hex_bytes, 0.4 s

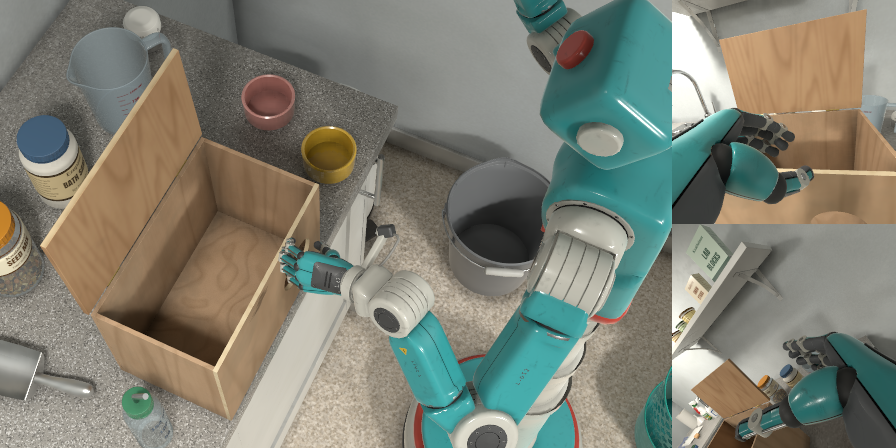R 95 990 922, -58 -13 -81, -82 2 58, 63, tips 10 -8 81, 14 69 82, 3 70 83, -8 70 80, -19 69 68. L -29 1103 544, -28 62 74, 95 29 11, 24, tips 10 -14 82, 14 -48 82, 3 -48 83, -8 -49 80, -18 -50 72. Camera 1374, 1 89 46, 100 -1 0

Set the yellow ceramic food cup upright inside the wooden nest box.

8008008008008008000008008008008008008008008008008008008008008008008CE81599E6BD5679DC9A4800800800800800800800800800800800800800800800
